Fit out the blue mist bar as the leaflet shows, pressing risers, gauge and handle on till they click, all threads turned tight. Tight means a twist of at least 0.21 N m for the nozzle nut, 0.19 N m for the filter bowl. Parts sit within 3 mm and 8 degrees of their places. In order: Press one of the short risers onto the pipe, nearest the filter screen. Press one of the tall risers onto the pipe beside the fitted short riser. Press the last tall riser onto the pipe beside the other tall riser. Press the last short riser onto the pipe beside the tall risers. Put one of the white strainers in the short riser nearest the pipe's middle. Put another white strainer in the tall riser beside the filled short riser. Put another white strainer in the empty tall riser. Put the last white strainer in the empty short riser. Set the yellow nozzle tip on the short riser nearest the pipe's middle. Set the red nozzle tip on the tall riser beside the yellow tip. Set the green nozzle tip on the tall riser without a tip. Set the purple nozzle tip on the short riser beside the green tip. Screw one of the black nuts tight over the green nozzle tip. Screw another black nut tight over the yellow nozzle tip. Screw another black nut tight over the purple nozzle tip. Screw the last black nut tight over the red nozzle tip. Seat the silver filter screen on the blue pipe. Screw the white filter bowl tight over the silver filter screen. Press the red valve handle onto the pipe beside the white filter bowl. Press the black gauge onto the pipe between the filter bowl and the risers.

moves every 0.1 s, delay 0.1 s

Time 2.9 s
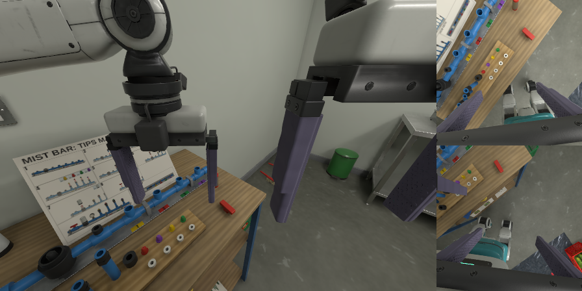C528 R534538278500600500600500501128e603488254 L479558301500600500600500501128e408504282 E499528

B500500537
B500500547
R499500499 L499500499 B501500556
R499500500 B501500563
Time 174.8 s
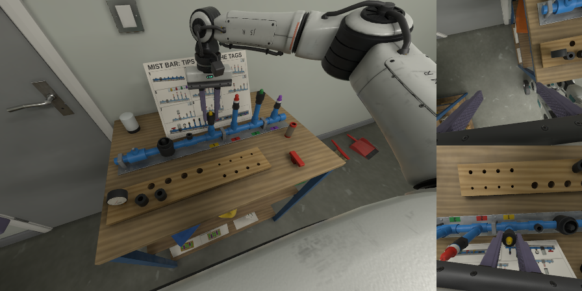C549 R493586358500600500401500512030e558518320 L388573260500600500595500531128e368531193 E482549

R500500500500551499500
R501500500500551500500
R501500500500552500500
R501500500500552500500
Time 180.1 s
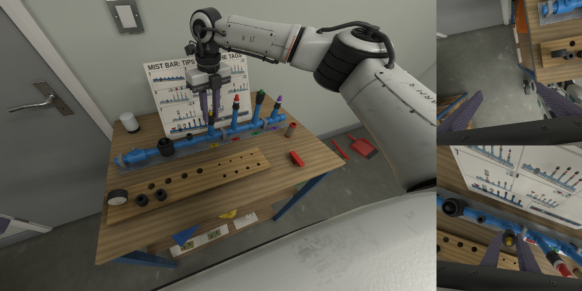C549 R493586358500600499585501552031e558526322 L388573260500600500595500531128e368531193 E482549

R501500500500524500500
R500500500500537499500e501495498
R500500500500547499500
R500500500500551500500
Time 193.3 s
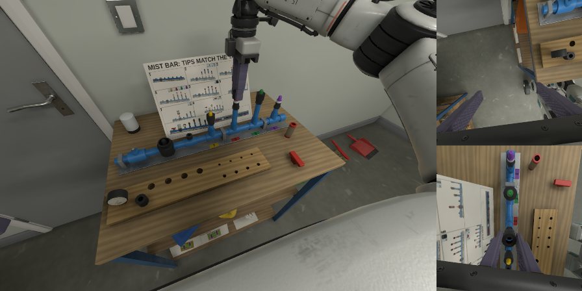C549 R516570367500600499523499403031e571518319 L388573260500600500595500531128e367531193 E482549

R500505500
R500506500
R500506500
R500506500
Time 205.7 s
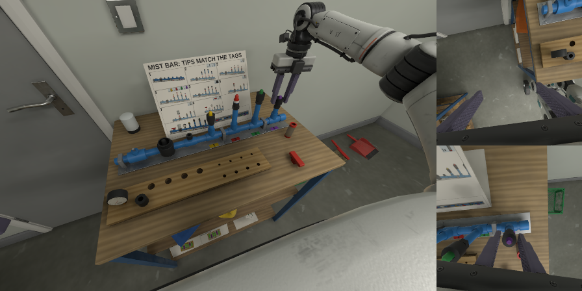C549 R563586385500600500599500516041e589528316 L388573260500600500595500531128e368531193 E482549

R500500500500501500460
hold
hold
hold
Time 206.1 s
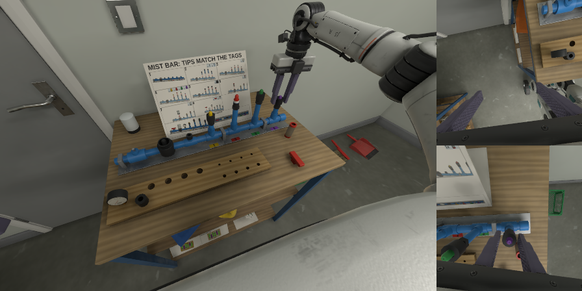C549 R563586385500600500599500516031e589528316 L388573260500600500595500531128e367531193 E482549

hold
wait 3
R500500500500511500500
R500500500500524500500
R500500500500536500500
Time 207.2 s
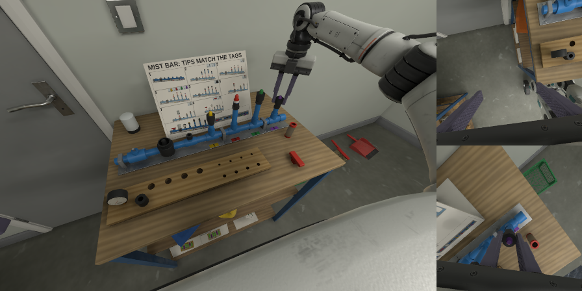C549 R563586385500600500579500438031e589529316 L388573260500600500595500531128e367531193 E482549

R500500500500552500500
R500500500500551500500
R500500500500551500500
R500500500500551500500
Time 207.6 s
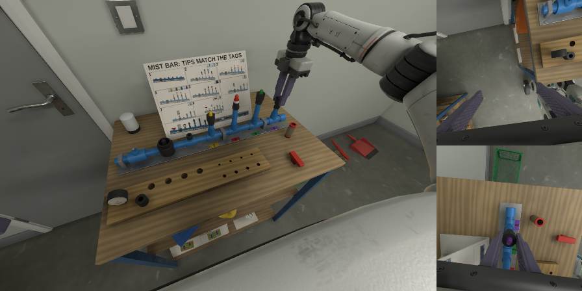C549 R563586385500600500501500400031e589528315 L388573260500600500595500531128e367531192 E482549

R500500500500551500500
R500500500500552500500
R500500500500552500500
R500500500500551500500
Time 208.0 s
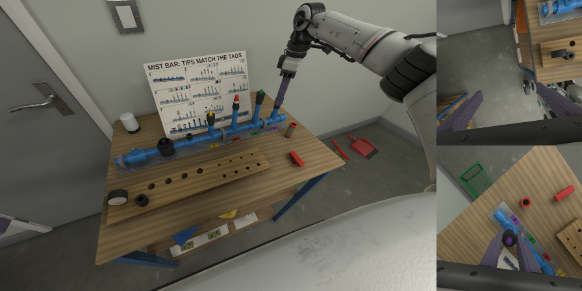C549 R563586385500600500436500423031e590528315 L388573260500600500595500531128e367531192 E482549

R500500500500551500500
R500500500500552500500e500496500
R500500500500552500500
R500500500500551500500
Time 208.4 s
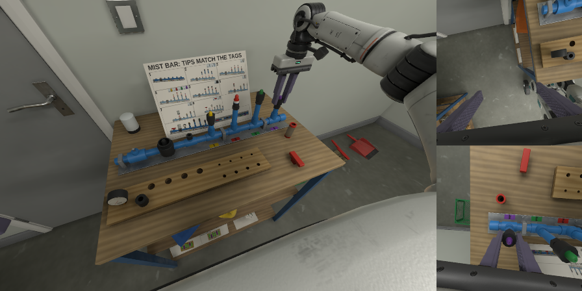C549 R563586385500600500400500492031e590528315 L388573260500600500595500531128e367531192 E482549

R500500500500551500500
R500500500500551500500
R500500500500551500500
R500500500500552500500
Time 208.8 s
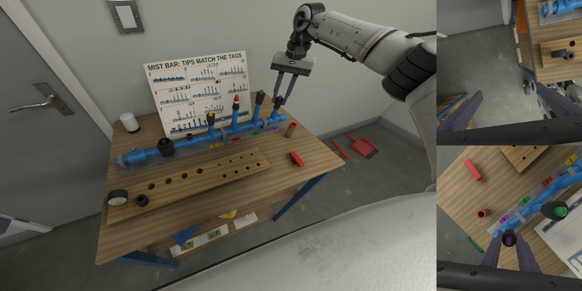C549 R563586385500600500430500572031e590528315 L388573260500600500595500531128e367531192 E482549

R500500500500552500500
R500500500500551500500
R500500500500551500500
R500500500500552500500
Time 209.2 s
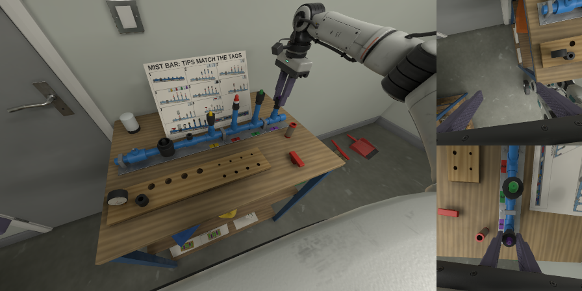C549 R563586385500600500493500600031e590528315 L388573260500600500595500531128e367531192 E482549

R500500500500552500500
R500500500500551500500
R500500500500547500510e499496500
R500500500500529500500
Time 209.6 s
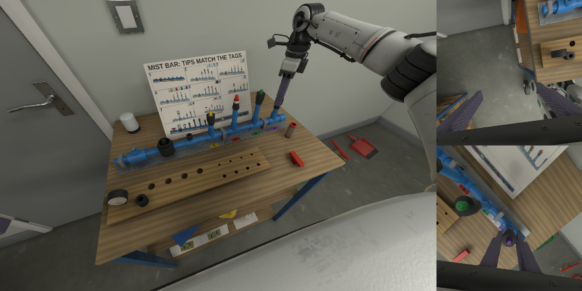C549 R563586385500600500566500576031e589527315 L388573260500600500595500531128e367532192 E482549

R500500500500510500500
hold
hold
hold
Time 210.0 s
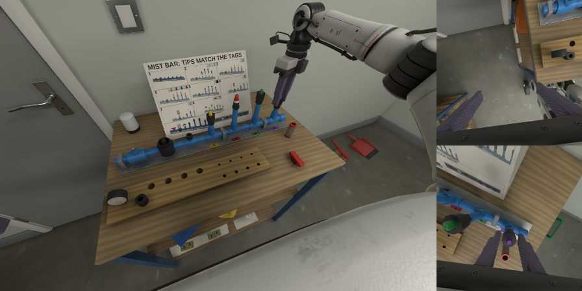C549 R563586385500600500578500563041e589527315 L388573260500600500595500531128e367531193 E482549

R500500500500498500500
R500500500500489500500
R500500500500477500500
R500500500500464500500
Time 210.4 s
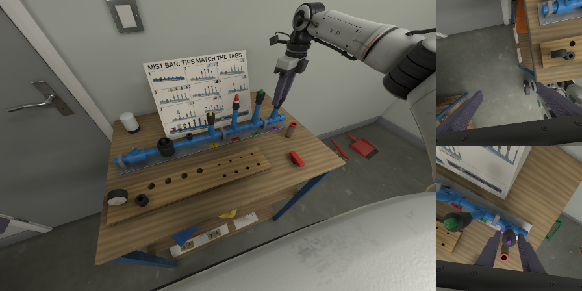C549 R563586385500600500565500576041e589527315 L388573260500600500595500531128e367531193 E482549

R500500500500454500500
R500500500500450500500
R500500500500449500500
R500500500500449500500
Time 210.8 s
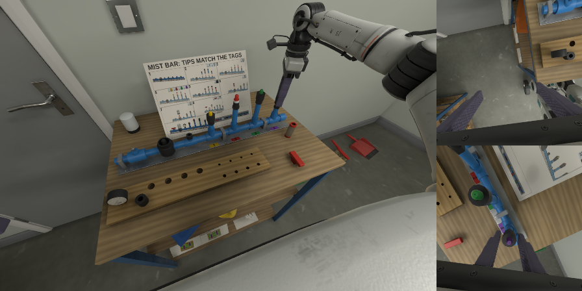C549 R563586385500600500506500600041e590527315 L388573260500600500595500531128e367531193 E482549

R500500500500448500500
R500500500500448500500
R500500500500449500500
R500500500500449500500
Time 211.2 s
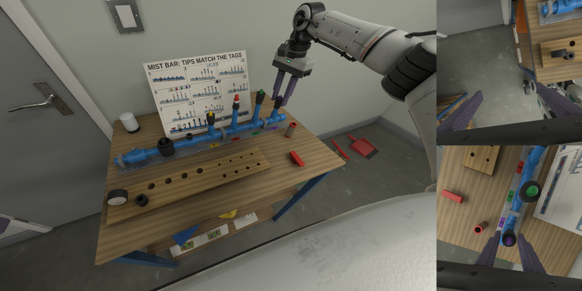C549 R563586385500600500433500574041e590528315 L388573260500600500595500531128e367531193 E482549

R500500500500449500500
R500500500500449500500
R500500500500449500500
R500500500500449500500
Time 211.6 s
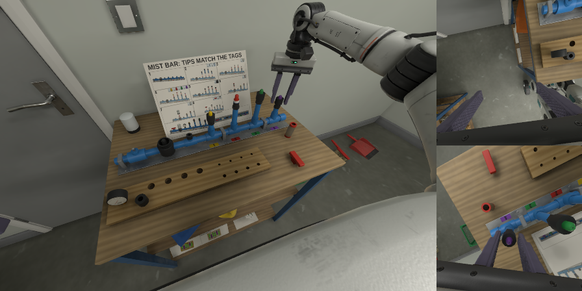C549 R563586385500600500400500504041e590528315 L388573260500600500595500531128e367531193 E482549

R500500500500448500500e500497500
R500500500500448500500
R500500500500449500500
R500501500500449500500
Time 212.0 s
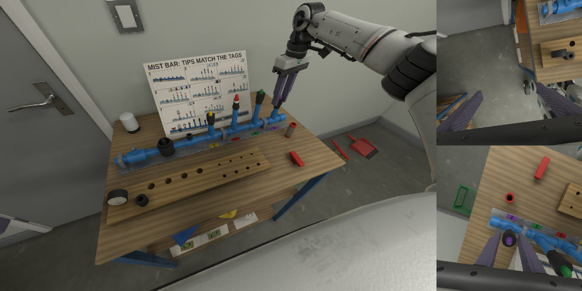C549 R563586385500600500427500431041e590528315 L388573260500600500595500531128e367531193 E482549

R500500500500449500500
R500500500500449500500
R500500500500449500500
R500500500499449500500
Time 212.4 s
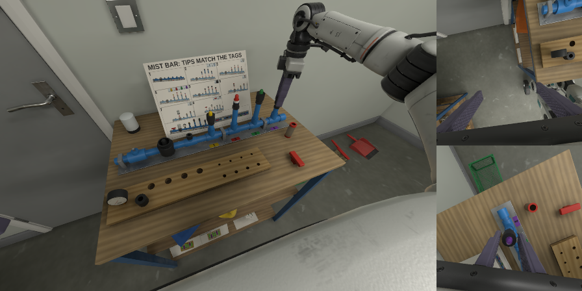C549 R562586385500600500498500400041e590528315 L388573260500600500595500531128e367531193 E482549

R500500500499449500500
R500500500500448500500
R500500500500448500500
R500500500500449500500
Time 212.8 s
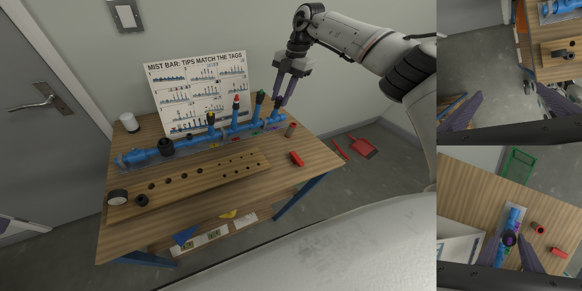C549 R563586385500600500577500436041e589529316 L388573260500600500595500531128e367531193 E482549

R500500500500449500500
R500500500500449500500
R500500500500452500500
R500500501500471500500
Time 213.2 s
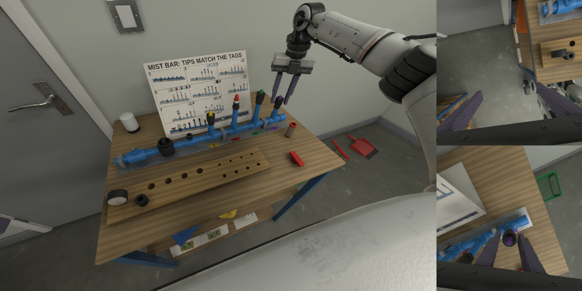C549 R563586385500600500600500508041e589529315 L388573260500600500595500531128e367531193 E482549

R500500501500490500500
R500500500
R500500500500501500460
hold
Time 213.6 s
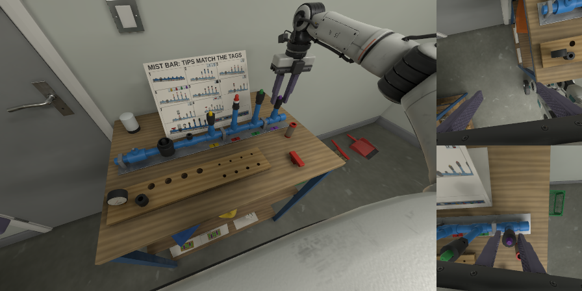C549 R563586385500600500599500516041e589529316 L388573260500600500595500531128e367531193 E482549

hold
hold
hold
hold
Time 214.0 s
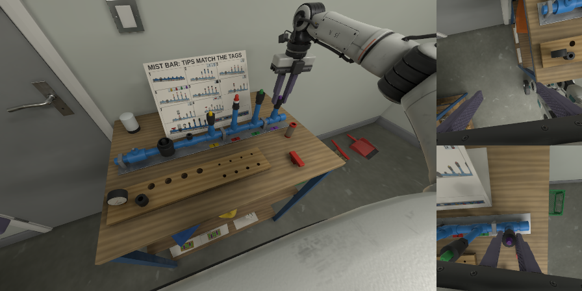C549 R563586385500600500599500516030e589529316 L388573260500600500595500531128e367531193 E482549

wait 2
R500500500500511500500e500496500
R500500500500524500500
R500500500500536500500
R500500500500546500500
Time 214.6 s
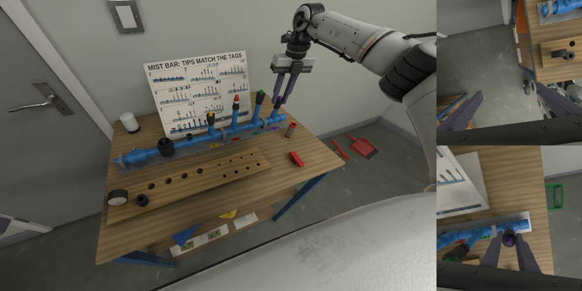C549 R563586385500600500598500482030e589528316 L388573260500600500595500531128e367531193 E482549

R500500500500550500500
R500500500500551500500
R500500500500552500500
R500500500500552500500
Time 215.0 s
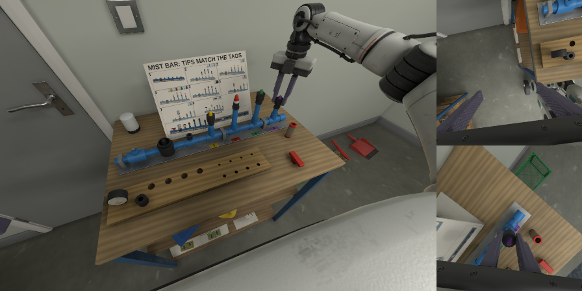C549 R563586385500600500556500417030e589528315 L388573260500600500595500531128e367531192 E482549

R499500500500551500500
R499500500500551500500
R499500500500551500500
R499500500500552500500
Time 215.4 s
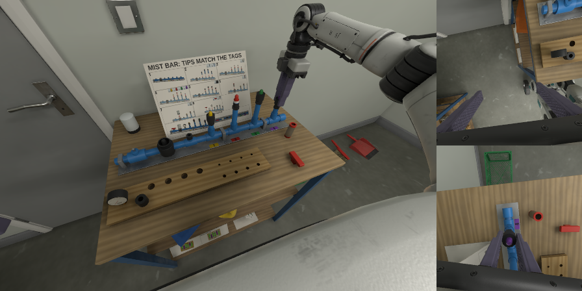C549 R563587385500600500481500402030e590529315 L388573260500600500595500531128e367531193 E482549

R499500500500552500500
R499500500500551500500e500496499
R499500501500551500500
R499500501500551500500
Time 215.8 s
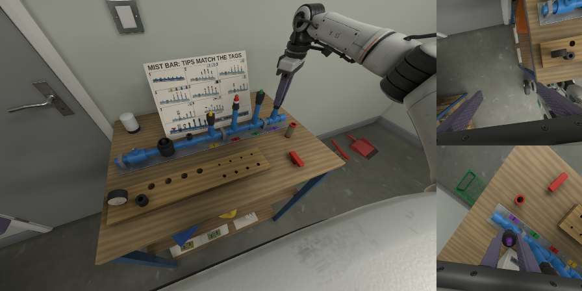C549 R563586385500600500422500437030e590528315 L388573260500600500595500531128e367531193 E482549

R500500501500552500500
R500500501500552500500
R500500501500551500500
R500500501500551500500
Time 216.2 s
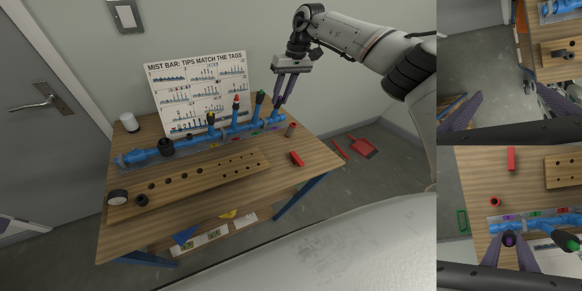C549 R563586385500600500401500511030e590528315 L388573260500600500595500531128e367531193 E482549

R500500501500552500500
R500500501501552500500
R500500501501551500500
R500500501500551500500
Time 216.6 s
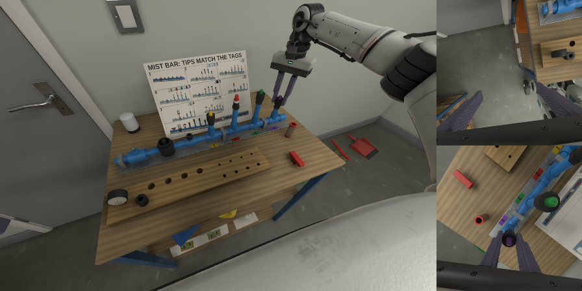C549 R562587385500600500446500584030e590528315 L388573260500600500595500531128e367531193 E482549

R500500501500552500500
R500500501501552500500
R501500500501551500500e502497500
R501500500500551500500
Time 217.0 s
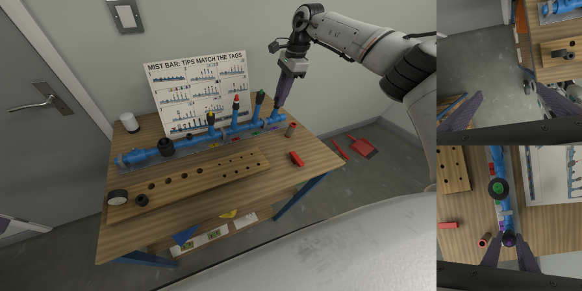C549 R562587385500600500513500599030e589528315 L388573260500600500595500531128e367531193 E482549

R501500500500552500500
R500500500500548500511
R500500500500529500500
R500500500500510500500
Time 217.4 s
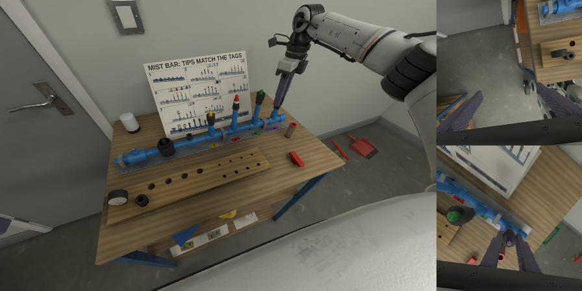C549 R563587385500600500577500564030e589528315 L388573260500600500595500531128e367531192 E482549

hold
R500500500500498500500
R500500500500489500500
R500500500500478500500
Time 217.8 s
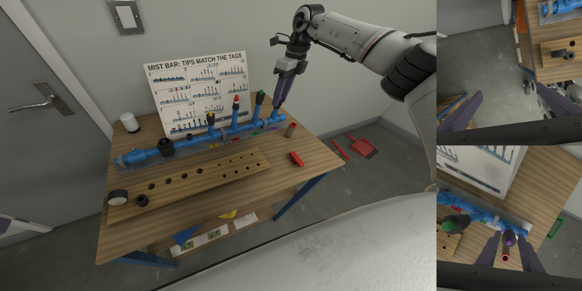C549 R563587385500600500576500565041e589528315 L388573260500600500595500531128e367532192 E482549

R500500500500465500500
R500500500500455500500
R500500500500451500500
R500500500501450500500
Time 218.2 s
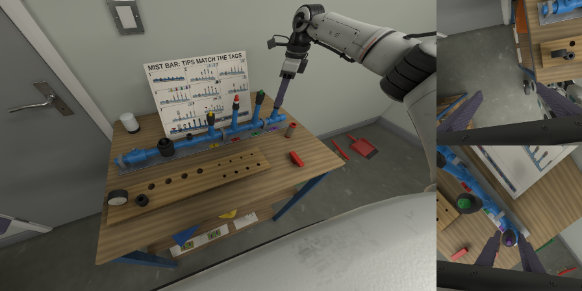C549 R563587385500600500528500596041e589528315 L388573260500600500595500531128e367531192 E482549

R500500500501450500500
R500500500500451500500
R500500500500451500500
R500500500500450500500e501497498
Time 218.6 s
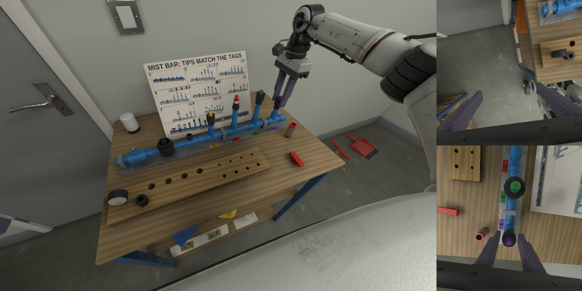C549 R563587385500600500445500584041e590529315 L388573260500600500595500531128e368531192 E482549

R500500500500450500500
R500499501500451500500
R500500500500451500500
R500501500500450500500
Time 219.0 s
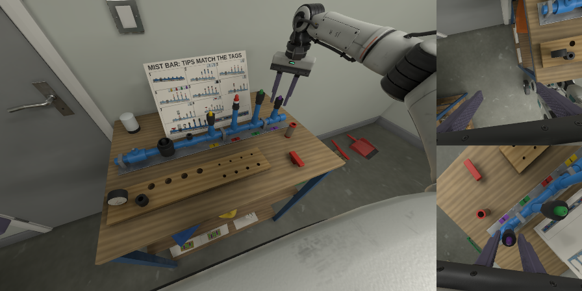C549 R563587385500600500402500522041e589528315 L388573260500600500595500531128e368531192 E482549

R500500500500450500500
R500500500500450500500
R500500500500450500500
R500500500500451500500
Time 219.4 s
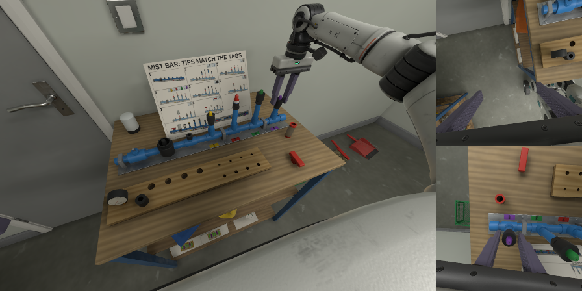C549 R563587385500600500415500447041e589528316 L388573260500600500595500531128e367531192 E482549

R500500500500451500500
R500500500500450500500
R500500500500450500500
R500500500500451500500
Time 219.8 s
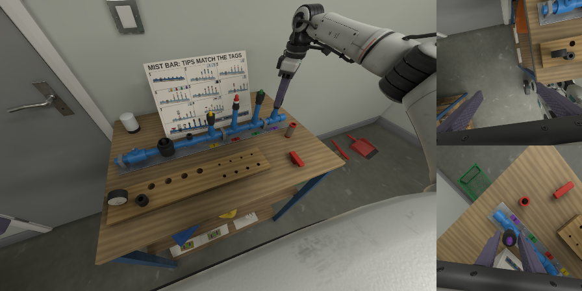C549 R563587385500600500475500403041e589529315 L388573260500600500595500531128e367531192 E482549

R500500500500451500500
R500500500500450500500
R501500500499450500500
R501500500499454500500
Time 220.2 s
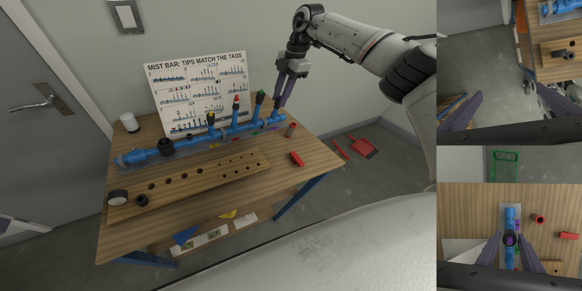C549 R563587385500600500550500413041e589529316 L388573260500600500595500531128e367531193 E482549

R500500500500472500500
hold
R500500500500499500500
R499500500500500500460
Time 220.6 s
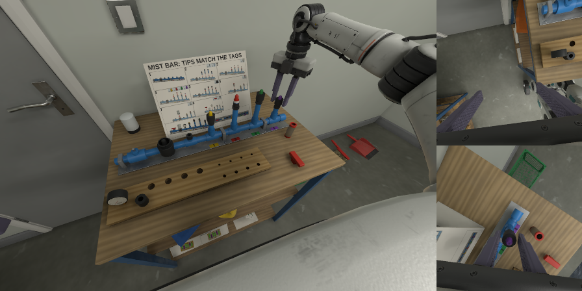C549 R563587385500600500569500428041e589529316 L388573260500600500595500531128e367531193 E482549

hold
R500500500
hold
hold
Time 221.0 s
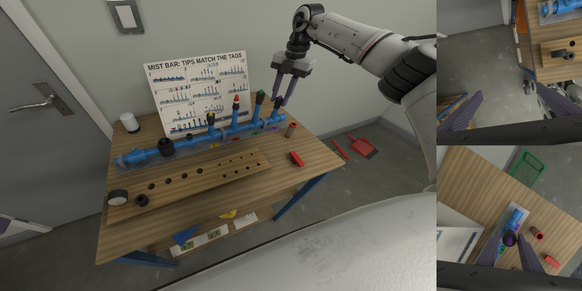C549 R563587385500600500570500428031e590529316 L388573260500600500595500531128e367531193 E482549

hold
hold
hold
R500500500500512500500e500497500
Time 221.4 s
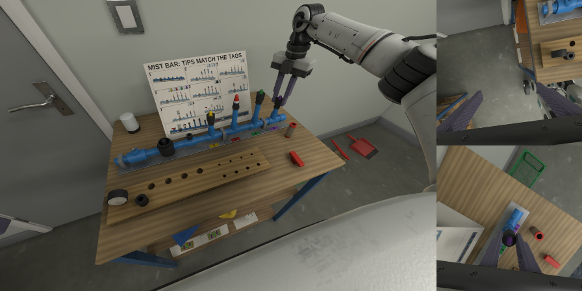C549 R563587385500600500570500428031e589529316 L388573260500600500595500531128e367531193 E482549

R500500500500525500500
R500500500500538500500
R500500500500548500500
R500500500500553500500
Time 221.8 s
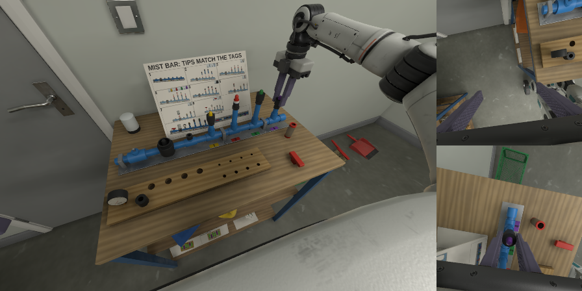C549 R563587385500600500511500401031e589529315 L388573260500600500595500531128e367531192 E482549

R500500500500554500500
R500500500500554500500
R500500500500554500500
R500500500500554500500
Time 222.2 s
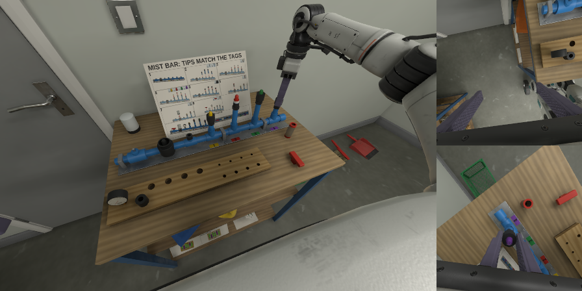C549 R563587385500600500434500425031e590529315 L388573260500600500595500531128e367531192 E482549

R500500500500554500500e500497500
R500500500500554500500
R500501500500554500500
R500500500500554500500
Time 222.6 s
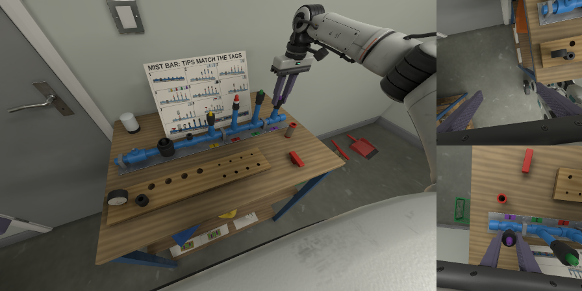C549 R563587385500600500400500499031e590528315 L388573260500600500595500531128e367532192 E482549

R500500500500552500500
R500500500500544500500
R500500500500535500500
R500500500500531500500
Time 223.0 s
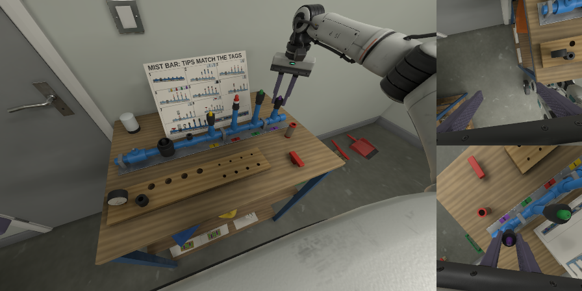C549 R563587385500600500419500559031e590528315 L388573260500600500595500531128e367531192 E482549

R500500500500531500500
R500500500500531500500
R500500500500531500500
R500500500500531500500
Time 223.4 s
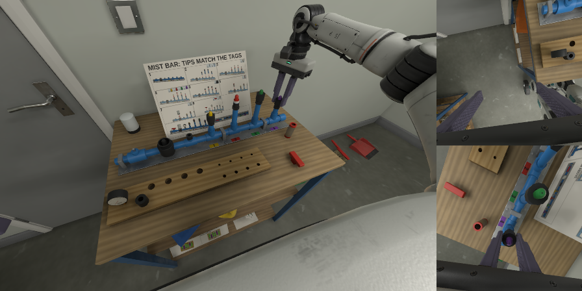C549 R563587385500600500454500589031e590528315 L388573260500600500595500531128e367531192 E482549

R500501500500530500500
R500501500500523500500
R500501500500515500500e499497501
R500500500500499500500
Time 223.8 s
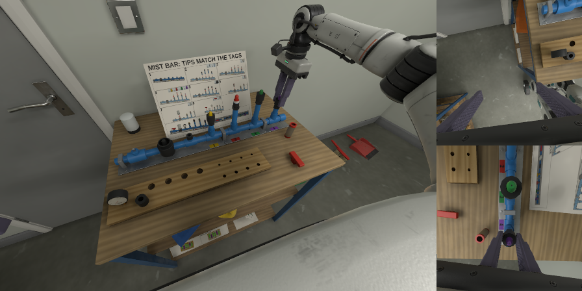C549 R563587385500600500480500598030e590528315 L388573260500600500595500531128e367531193 E482549

hold
hold
hold
hold
R500500500500512500500
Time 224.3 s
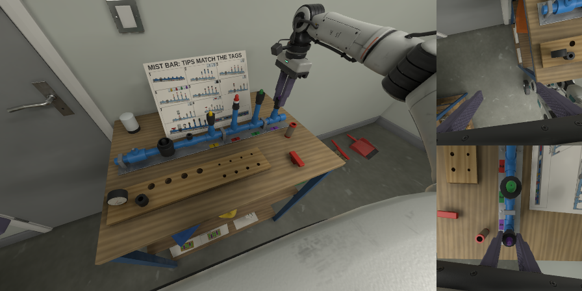C549 R563587385500600500478500598030e590528315 L388573260500600500595500531128e368531193 E482549

R500500500500522500500
R500500500500517500500
R500500500500508500500
hold
